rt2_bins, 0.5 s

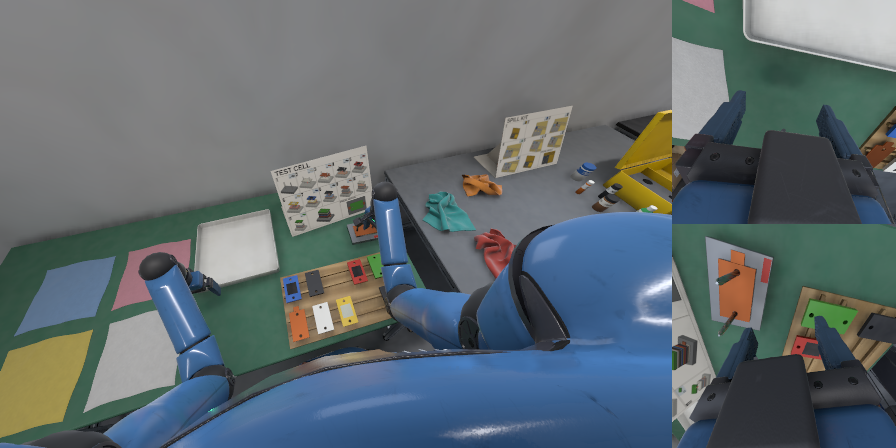R 511 -306 927, 1 0 -100, -93 -37 -1, 76. L 465 336 907, 0 0 -100, -1 -100 0, 94. Base. Head -17 54. Camera 100 -22 1657, 55 -17 -81, -30 -95 0

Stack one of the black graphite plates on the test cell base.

0 78 131 117 129 129 194 50 128 128 128 128 128 128 0 128 128 128 128 128
